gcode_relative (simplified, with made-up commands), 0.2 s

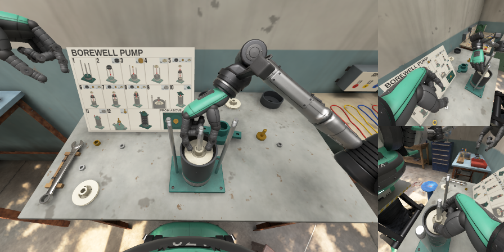R 310 -24 170, -54 -1 -84, -2 100 0, 17, tips 15 25 124, 15 69 125, 6 44 73, -10 39 65, -22 39 59. L 404 288 309, -32 -44 -84, -82 58 1, 16, tips 15 -25 124, 16 -69 126, 6 -43 74, -10 -40 66, -22 -40 59. Base. Head 0 45. Camera 125 0 473, 63 0 -78, 0 -100 0

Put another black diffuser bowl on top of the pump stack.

T1 G91 G1 X2.0 Y0.7 Z16.2 A0.0 B0.0 C0.0 S16.3
T1 M100 (middle) 0.0 -1.2 0.0
T1 M100 (ring) 0.0 1.0 0.8
